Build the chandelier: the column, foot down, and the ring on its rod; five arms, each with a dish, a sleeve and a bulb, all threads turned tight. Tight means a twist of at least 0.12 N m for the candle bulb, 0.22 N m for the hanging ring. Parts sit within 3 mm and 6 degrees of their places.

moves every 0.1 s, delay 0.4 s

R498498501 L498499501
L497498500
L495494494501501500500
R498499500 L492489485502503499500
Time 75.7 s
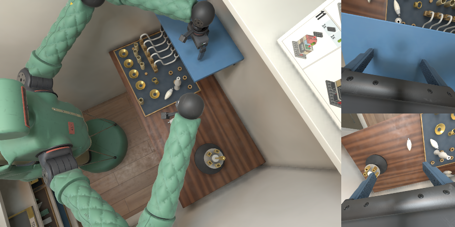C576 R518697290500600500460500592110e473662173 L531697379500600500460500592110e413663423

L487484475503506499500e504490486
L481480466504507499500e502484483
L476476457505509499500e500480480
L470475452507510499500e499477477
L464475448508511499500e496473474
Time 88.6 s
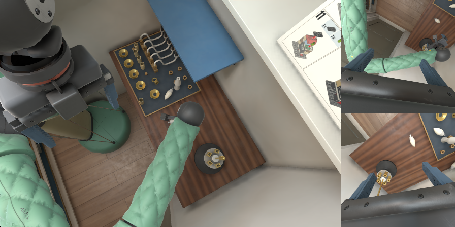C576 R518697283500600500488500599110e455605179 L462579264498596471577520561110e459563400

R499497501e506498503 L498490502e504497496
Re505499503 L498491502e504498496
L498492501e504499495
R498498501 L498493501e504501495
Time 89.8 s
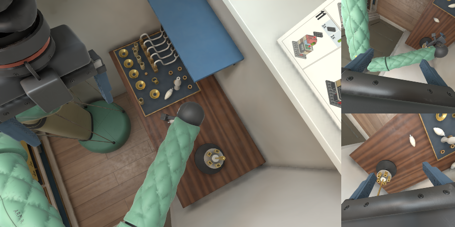C576 R518697283500600500488500599110e457600180 L462570264498596471577520561110e459555400

R511536493511514492500
R517545489518526488489e486537477
R520548484524534488500e479542472
R521545482528537489482e474548470
R520540480531536492500e471547471
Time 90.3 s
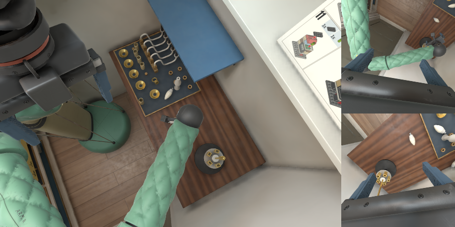C576 R520704282504600505493495600110e455607176 L462570264498596471577520561110e459555400

R519534479532534495493e473544477 Le504504497
R516529480530529497500e477537483 Le503504496
R513523483527522499500e484528489
R512517485525519500493e488525493
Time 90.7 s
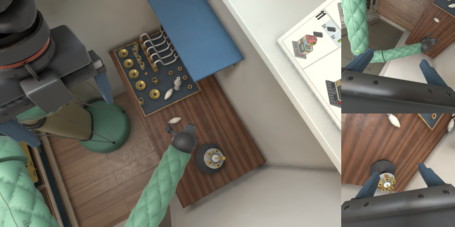C576 R531727273532588535543453577091e443625163 L462570263498596471577520561110e459555400

R510517485523517501500e492523496
R506514488521512501500
R505513489519510502500
R505511490518510502500
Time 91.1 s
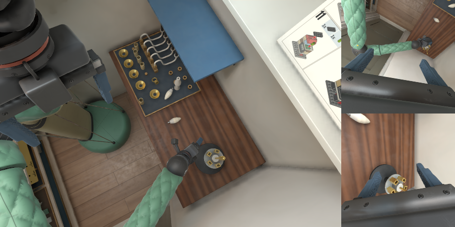C576 R537738266549570551562430537077e433639156 L462570264498596471577520561110e459555401

R505512490520510502493
R509519481529513505500 L498498502
R513524474537514507494
R514527471541512509500
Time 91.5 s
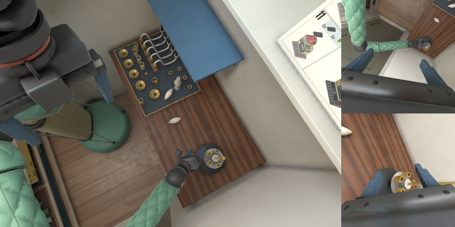C576 R541744259557555561568426502077e427650153 L462570264498596471577520561110e459555400

R513530470542510511500
R512534469540507512500
R509534473535504512500
R506530482525502511500
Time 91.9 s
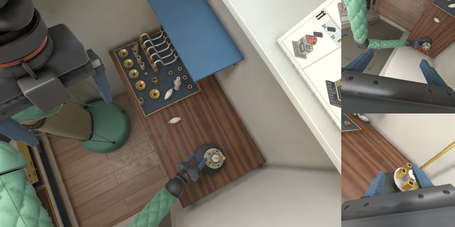C576 R547755248567525570570448451064e430658156 L462570264498596471577520561110e459555401

R503522493513501509500
R501511499505500505500
hold
hold
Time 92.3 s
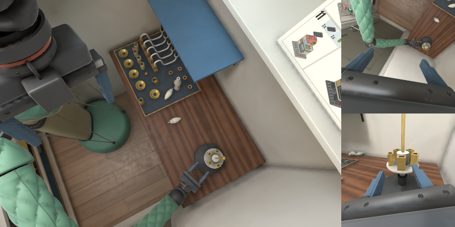C576 R552771235570500572571493430064e438672166 L463570264498596471577520561110e459555400

hold
hold
hold
R499498502
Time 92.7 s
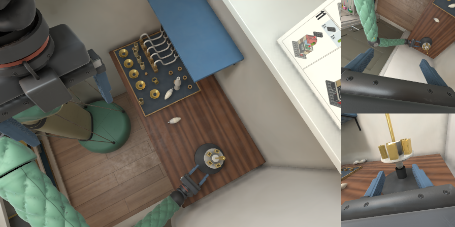C576 R552774235570500572572500430064e439674167 L462570264498596471577520561110e458555401

R498497502
R498496502
hold
hold
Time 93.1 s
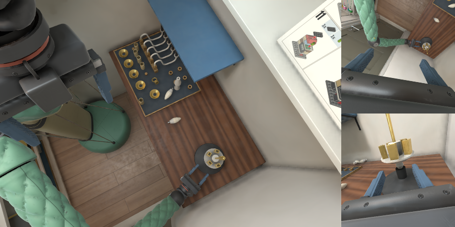C576 R552774235570500572572500430064e440674168 L463570264498596471577520561110e459555400

hold
R506504508
R514509516
R520511523
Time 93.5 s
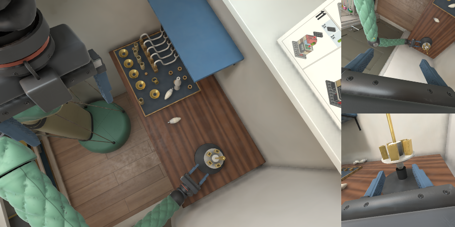C576 R552774235570500572572500430064e439674167 L462570264498596471577520561110e458555401

R523510525500501500500
R523505526
R522501525
R520498522
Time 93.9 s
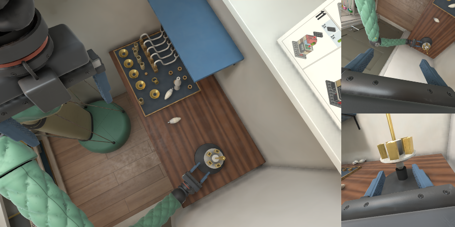C576 R558778241570500572572500430064e445678173 L463570264498596471577520561110e459555401

R516497519
R508498510
hold
R499498500
